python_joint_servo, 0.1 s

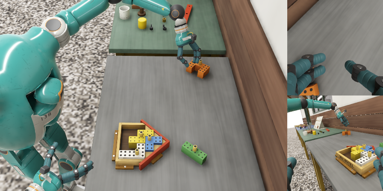R joints 12 39 15 119 -59 75 -145, 360 -182 162, 13 99 -7, 99 -13 -6, 126, tips 0 -75 146, 12 74 147, -12 74 147. L joints 91 93 -89 74 -52 52 -135, 575 493 133, 46 -28 -84, -57 -82 -4, 31, tips 0 25 145, 12 -24 146, -12 -24 146. Torso joints 463. Base. Camera 810 -619 1033, -28 65 -71, 92 39 0
right.servo_j([0.215, 0.689, 0.255, 2.071, -1.023, 1.309, -2.526])
right.gripper.move(0.126)
right.move_thumb(0.000, -0.075, 0.146)
right.move_index(0.012, 0.074, 0.147)
right.move_middle(-0.012, 0.074, 0.147)
left.servo_j([1.589, 1.621, -1.554, 1.299, -0.900, 0.911, -2.357])
left.gripper.move(0.031)
left.move_thumb(0.000, 0.025, 0.145)
left.move_index(0.012, -0.024, 0.146)
left.move_middle(-0.012, -0.024, 0.146)
torso.move(0.463)
base.move(0.000, 0.000, 0.000)

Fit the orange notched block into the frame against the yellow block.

left.servo_j([1.516, 1.551, -1.505, 1.030, -0.792, 1.011, -2.560])
left.gripper.move(0.032)
